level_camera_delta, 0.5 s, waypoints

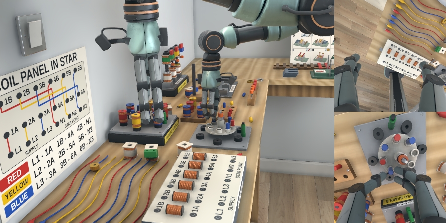R 125 417 1168, 0 100 -7, -44 -7 -90, 16, tips 0 -17 145, 12 16 147, -12 15 146. L -46 207 663, 0 100 0, -13 0 99, 126, tips 0 75 145, 12 -74 147, -12 -74 147. Base. Camera 1288, -2 32 95, 100 5 0

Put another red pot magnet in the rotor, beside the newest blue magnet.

R533473564504483500501t500501500i500500500m500500500 L500500500 B500500500
